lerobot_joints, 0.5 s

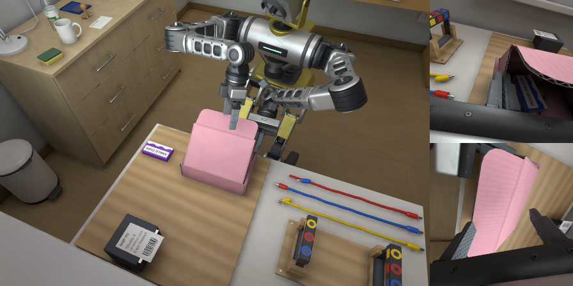R joints 104 13 -80 92 -94 96 130, 460 17 948, 33 5 -94, 72 63 29, 89. L joints 109 20 -129 133 23 -102 133, 459 118 850, 94 17 -30, 17 -99 -2, 2. Torso joints 249. Base. Camera 1007 308 1595, -53 -33 -78, -53 85 -1
{"right_j1.pos": 104.1, "right_j2.pos": 12.8, "right_j3.pos": -79.9, "right_j4.pos": 92.2, "right_j5.pos": -94.0, "right_j6.pos": 96.2, "right_j7.pos": 129.7, "right_grip.pos": 81, "left_j1.pos": 109.0, "left_j2.pos": 20.0, "left_j3.pos": -129.2, "left_j4.pos": 133.0, "left_j5.pos": 23.3, "left_j6.pos": -101.9, "left_j7.pos": 132.7, "left_grip.pos": 2, "t1.pos": 248.8, "forward.pos": 0.0, "left.pos": 0.0, "turn_left.pos": 0.0}

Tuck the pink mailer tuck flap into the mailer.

{"right_j1.pos": 102.4, "right_j2.pos": 15.1, "right_j3.pos": -81.9, "right_j4.pos": 99.5, "right_j5.pos": -100.0, "right_j6.pos": 92.2, "right_j7.pos": 134.0, "right_grip.pos": 80, "left_j1.pos": 109.1, "left_j2.pos": 20.2, "left_j3.pos": -128.9, "left_j4.pos": 133.4, "left_j5.pos": 23.4, "left_j6.pos": -101.6, "left_j7.pos": 132.6, "left_grip.pos": 0, "t1.pos": 248.6, "forward.pos": 0.2, "left.pos": 0.0, "turn_left.pos": 0.0}
